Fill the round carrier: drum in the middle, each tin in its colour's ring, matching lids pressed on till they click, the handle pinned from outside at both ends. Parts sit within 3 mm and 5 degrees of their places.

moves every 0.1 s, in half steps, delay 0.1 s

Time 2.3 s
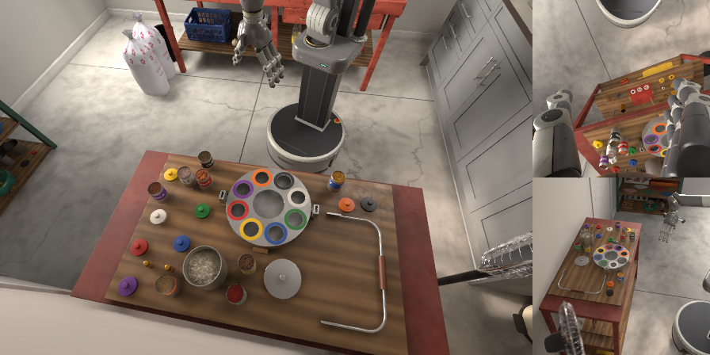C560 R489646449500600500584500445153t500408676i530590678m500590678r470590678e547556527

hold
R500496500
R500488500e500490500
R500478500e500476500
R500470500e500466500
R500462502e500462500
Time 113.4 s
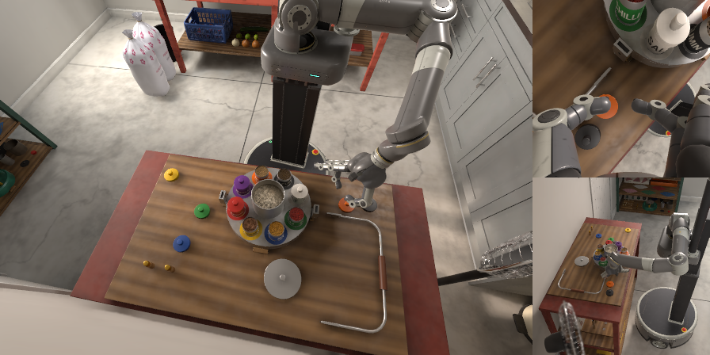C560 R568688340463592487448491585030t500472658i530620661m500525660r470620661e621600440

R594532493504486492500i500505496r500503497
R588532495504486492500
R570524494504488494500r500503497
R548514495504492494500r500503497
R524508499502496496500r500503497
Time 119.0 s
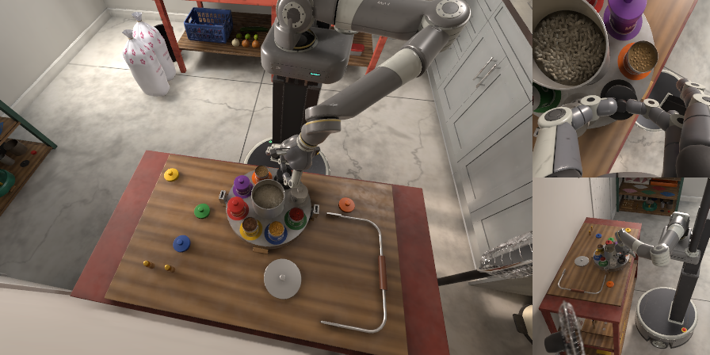C560 R514685358468595499477493597010t500483653i530595676m500516656r470594676e613591413

hold
Rt500512497
hold
R502530502t500509498m500480492
R502520502t500503499m500492498
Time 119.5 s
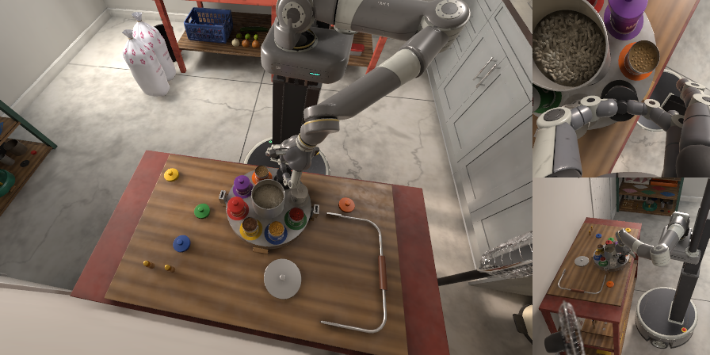C560 R514685358469595499477494597010t500483652i530595676m500516656r470594676e613591413

R502510502t500499500m500499501
R502498502t500498500m500501501
R502486502t500499500m500500501
R500472500t500499500m500501500
R504462498500498500500t500497500m500503499
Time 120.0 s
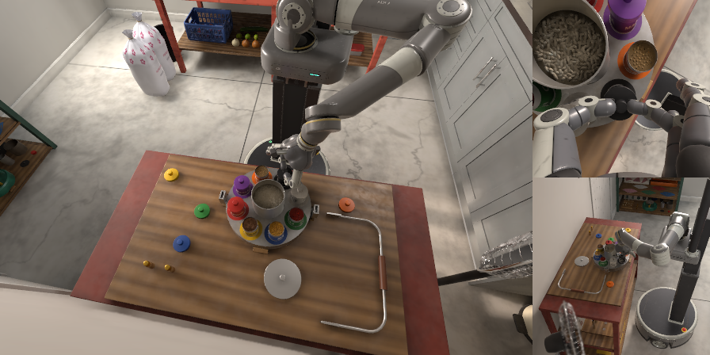C560 R514682359468595500476492597015t500480653i530595676m500518657r470594676e613588414

R522464493500492500500m500503499
R541474488502486500500t500496501i500508496m500504500r500509496e512482533
R563490478502478498500t500496503i500519490m500504502r500517491e514490539
R581508471502472496500t500496504i500520488m500504503r500517491e512494539
R588522469502470496500t500496504i500518488r500516489e512498539
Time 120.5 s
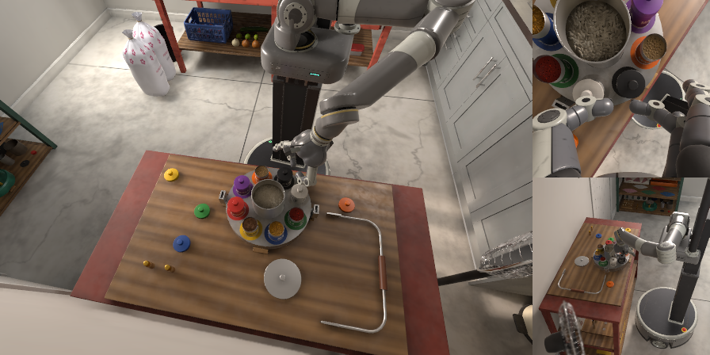C560 R530678353471595495458492590026t500475655i530613666m500524659r470610668e616583423

R586530469502470496500i500513490m500502502r500515489e510506532
R584536467502470496500t500498502i500509493r500512491e509512526
R582540465504468494500i500505496e507514516
R582540467504468494500r500502498e505514510
R582538467502470496500i500501499r500501499
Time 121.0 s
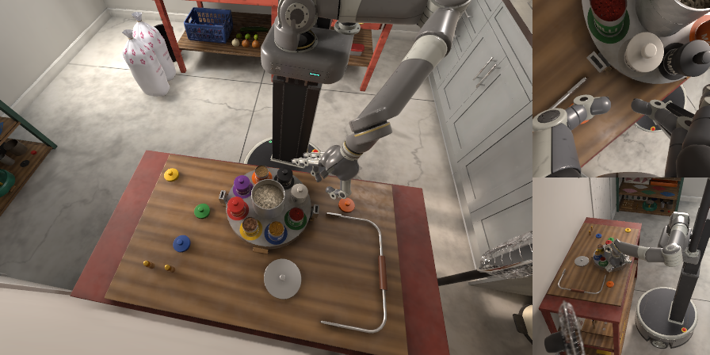C560 R552687345476597491435491575030t500472658i530624657m500525660r470623659e618587429

R580536467502472496500r500502498
R573536472502474496500r500504497
R557530477502480496500
R541520484500486496500r500502498
R522508491500492498500
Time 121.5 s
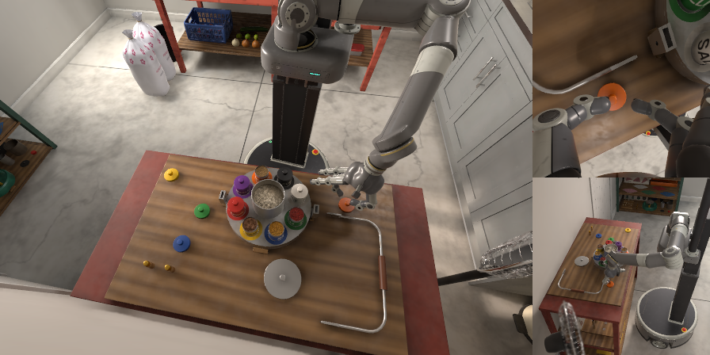C560 R570696338480597488420491559030t500472658i530624657m500525660r470625657e619590430

R506502498
hold
hold
R498514502t500503500m500497500
R498528502t500504499i500499501m500495498r500498502
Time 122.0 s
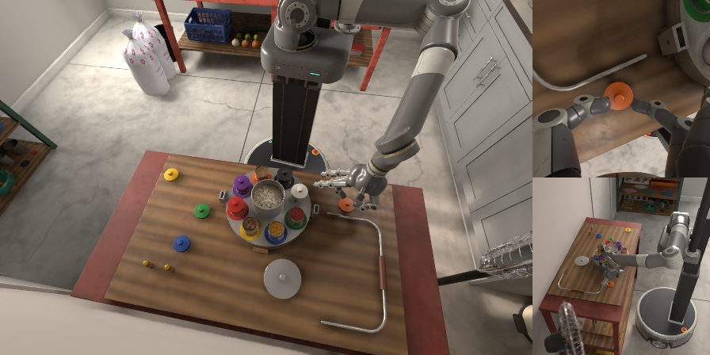C560 R571697337481597488419491558029t500473658i530624657m500525660r470625657e619591429

R498532500498498498500t500503500i500501500m500498500r500499500e500528498
R498526500t500504499i500498502m500494498r500497502e500520498
R498514502t500500501i500500499m500501501r500501499e500512500
Rt500502499i500498501m500495499r500499501e500502500
Rt500499500i500503497m500503501r500502499
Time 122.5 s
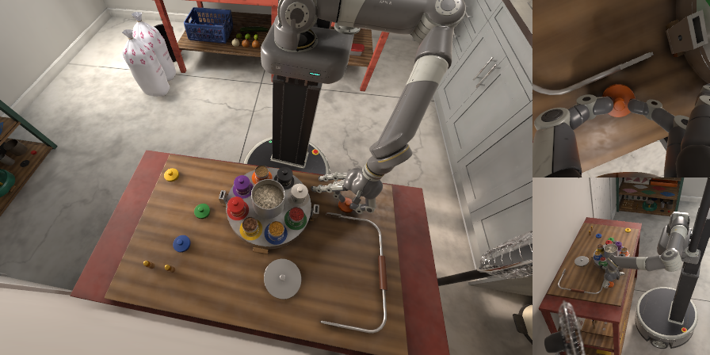C560 R570703337482597487419492558021t500476658i530621661m500520659r470624658e619595429

Rt500503500i500504496m500497501
Rt500504500m500497501
R500500500
Rt500504500m500495500
Rt500501499i500504496m500496498
Rt500507496i500502499m500486492r500497503
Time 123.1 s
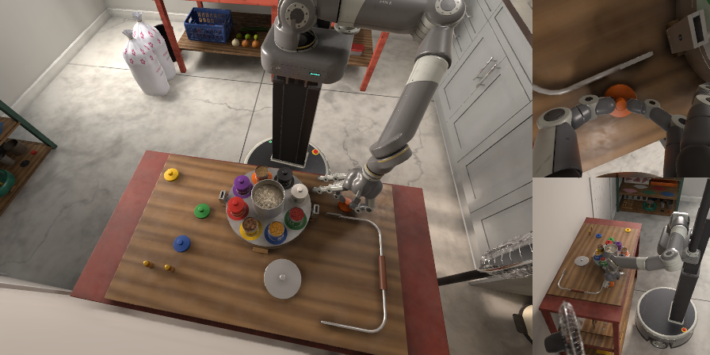C560 R570703338482597487419492558014t500480658i530620661m500517660r470625657e619595429

Rt500513492i500498502m500478486r500493506
Rt500515491i500494504m500476485r500491508
R500496500t500516492i500492506m500476486r500492506
R496478504i500492506r500492506
R488456509i500492505r500493505
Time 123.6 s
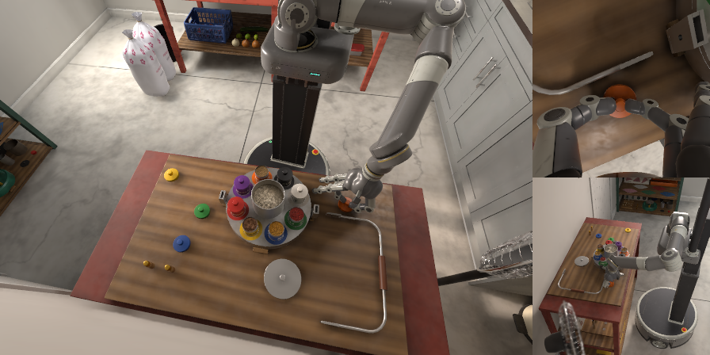C560 R570701338482597487419492558011t500481657i530613667m500515659r470611668e619593429

R469440524500502502500i500492505m500476485r500497502
R448432535500504502500i500493504
R434432540i500493504e497446512
R424434538i500493504e492448502
R416442535e487448489
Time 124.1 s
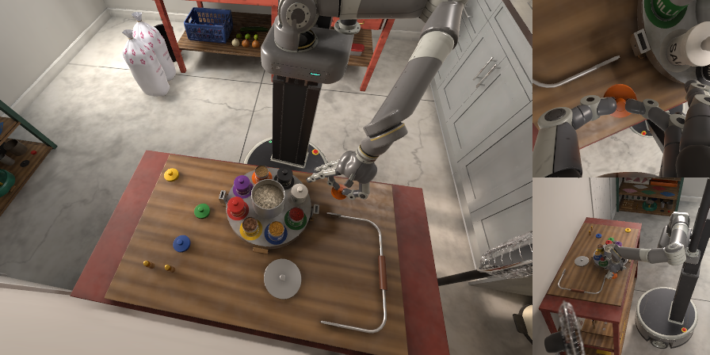C560 R558685346481597487420492559011t500481657i530603673m500515659r470605672e618578433

R410448531502502502500e485450479
R403458527e480456465
R399468528e473460451
R397476526e469466442
R395482524502498500500e464472432
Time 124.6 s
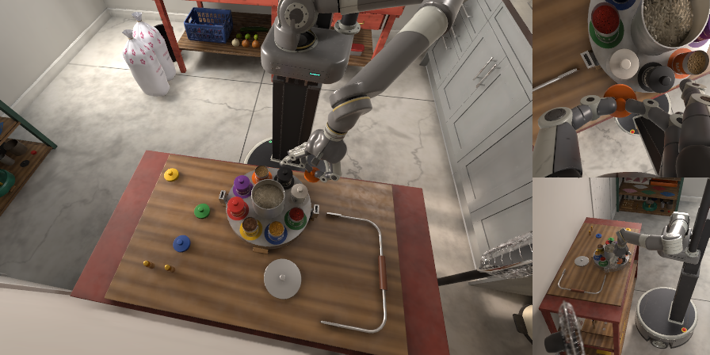C560 R531672354481597487420492559011t500481657i530599675m500515659r470605672e611566422

R395492524
R395504524
R399518524
R409528521e447514415
R429530516e458522432
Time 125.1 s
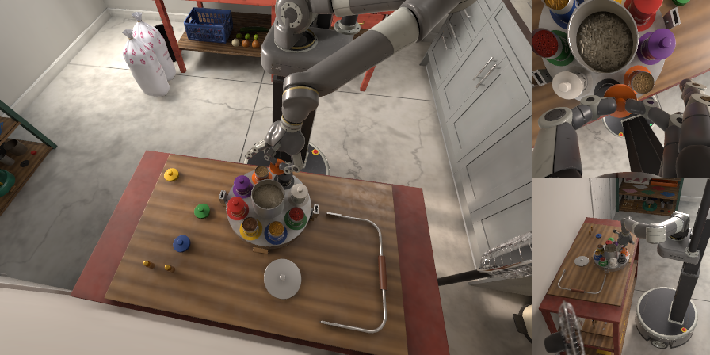C560 R501675361482598488419492558011t500481657i530599675m500515659r470605672e597563398

R451524511e471520454
R474512507
hold
R502500500
hold
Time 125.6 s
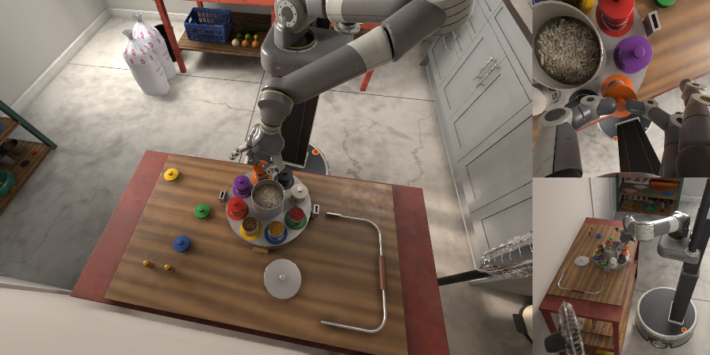C560 R494678362481597488419492558011t500481657i530599675m500515659r470605672e592566391

hold
hold
R500510498
R500518496
R498518498
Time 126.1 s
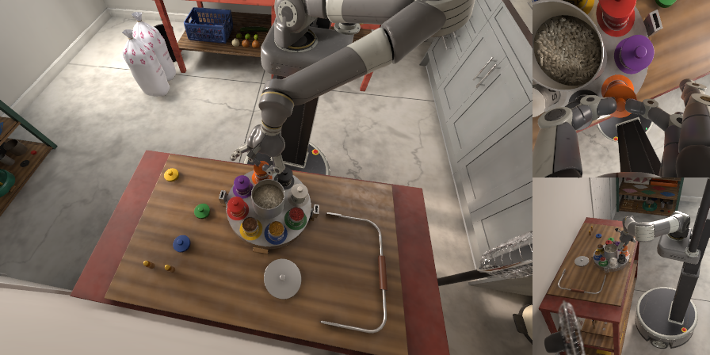C560 R494681362481597488419491559011t500481657i530599675m500515659r470605672e592567390

R498516500
R500522500
R500528500
R500530500
R500538500
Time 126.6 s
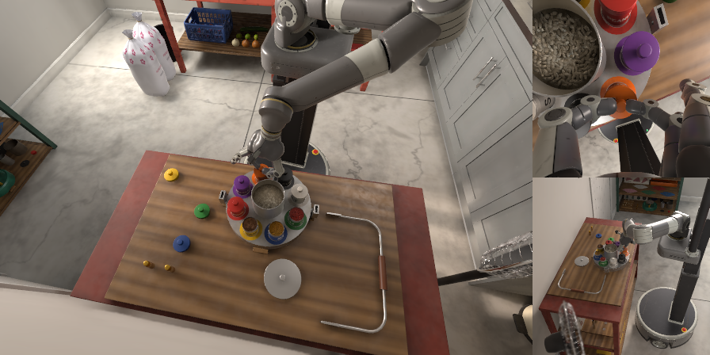C560 R494685362481597488420492559010t500482654i530599675m500516657r470605672e592571389

R500536500
hold
hold
R498530502502498502500
hold
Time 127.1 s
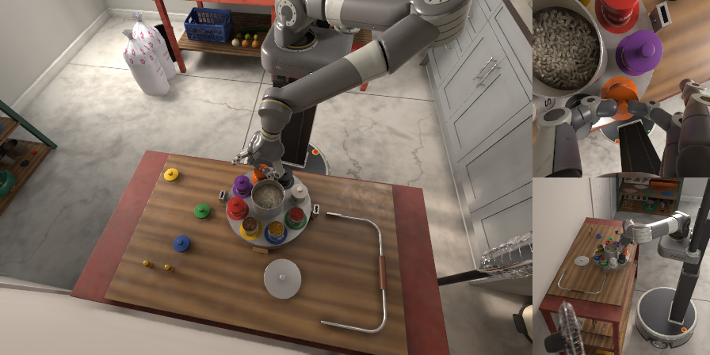C560 R494685361482597487419493559010t500483652i530599675m500517655r470605672e591571388

hold
R498518502t500509499i500499500m500480493r500502499
R498508502t500503500m500492499r500501500
R500498502t500500499i500501500m500499500
R500488500i500501500
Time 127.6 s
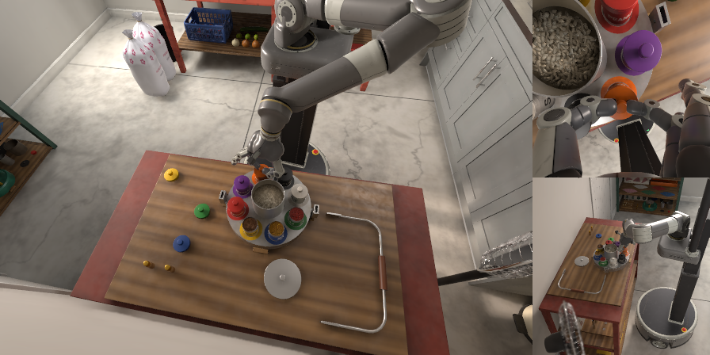C560 R494684362482598488419492558012t500481654i530598675m500517657r470606672e592570388

R498472500t500500498m500500499
R494460500t500499499m500501499
R472464500498496500500t500497499i500501499m500503499r500502499e483478491
R448474499498492500500t500496499m500503499
R420486499500490502500t500496501i500506497m500503501r500505497
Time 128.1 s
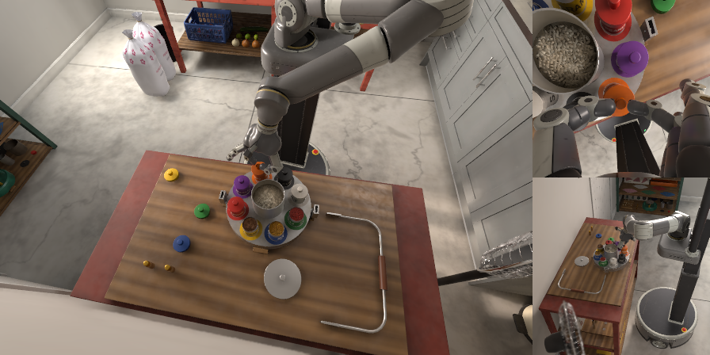C560 R488676362481597486417492556018t500479652i530600674m500520656r470606672e587564387

R402498502498488502500t500496503i500515491m500503502r500510493
R398512508496486502500t500496504i500516490m500504503r500508494
R398522512496486502500t500497504i500516488r500512490
R399526514496486502500t500497503m500503502r500510491e392528438
R401526514496486502500r500510492
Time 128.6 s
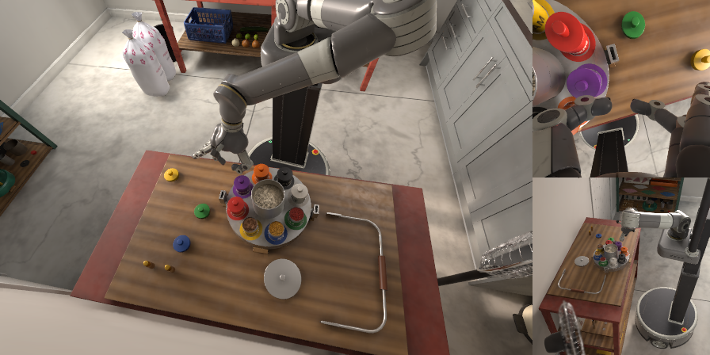C560 R460680363482597482411492545028t500473657i530618663m500524659r470618662e559567368

R401528514496486502500i500505496
R399528514496488502500
R401528514496488502500
R401528514496486502500i500505496e385530484
R401528514496486502500e391538490
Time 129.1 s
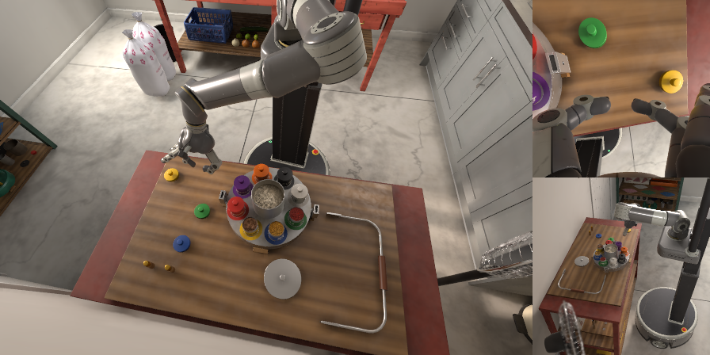C560 R432688367484596476406492532030t500472657i530622659m500525660r470624658e526574359

R400528512496488502500
R402528511496488502500r500501499
R409526513496488502500
R428520510496490502500
R452514507498494502500
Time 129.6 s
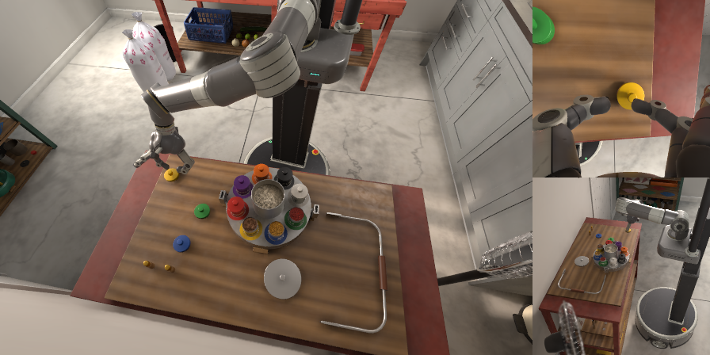C560 R407695370486595472402492521030t500472658i530625657m500525660r470624658e498582361

R478506501
R494500498
R500500500500500500500
hold
R500500500
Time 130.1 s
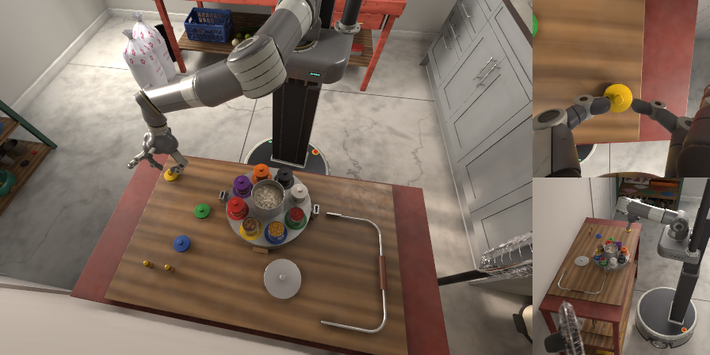C560 R404696370486595471402492520030t500472658i530625657m500525660r470624658e495583362

R500502500t500503500m500497500
R500514500t500504499i500498502m500495498r500500499e500516498
R500526498t500503500i500500499m500498500r500501499e498524498
R500530498t500504499i500498502m500494498r500500499e498524498
R500526500498500502500t500500501i500500499m500501502r500504497
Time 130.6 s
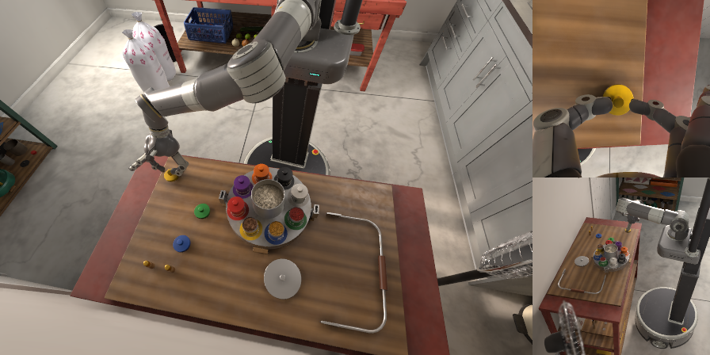C560 R404700369487595471402492520023t500475657i530622659m500522659r470621660e495587362

R502516502t500502499i500501499m500495498r500502498
Rt500499501i500504496m500502502r500503497
Rm500502501r500505496
Rt500503501i500504496m500498502r500505496
Rt500505500m500495500
